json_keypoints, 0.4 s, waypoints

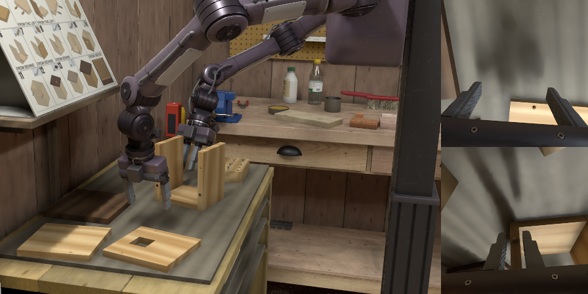R 532 -64 78, 13 45 -89, -96 27 0, 22. L 524 270 84, -6 -22 -97, -98 19 2, 92. Base. Camera 19 1569 595, 24 -94 -26, -97 -25 2
{"right": {"points": [517.1, -117.6, 183.9, 552.5, -69.7, 77.6, 512.0, -58.1, 77.7]}, "left": {"points": [531.6, 296.0, 200.5, 469.5, 280.2, 84.7, 579.5, 259.2, 82.7]}, "base": [0.0, 0.0, 0.000]}

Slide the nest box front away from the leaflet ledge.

{"right": {"points": [516.7, -117.7, 184.2, 552.1, -69.8, 77.9, 511.6, -58.3, 78.0]}, "left": {"points": [484.1, 403.1, 204.6, 427.9, 409.4, 84.9, 539.1, 396.0, 84.4]}, "base": [0.0, 0.1, 0.000]}
